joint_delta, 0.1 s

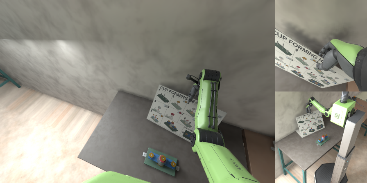R joints 38 4 73 -95 15, 612 -192 268, -33 12 -94, 90 -26 -35, 29, tips 15 25 124, 23 69 125, 6 69 125, -10 41 66. Torso joints 919. Base. Camera 123 19 868, 60 15 -78, 25 -97 0

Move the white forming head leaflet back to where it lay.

R479496504516502490t500503500i500498500m500498500r501500500 B500500500
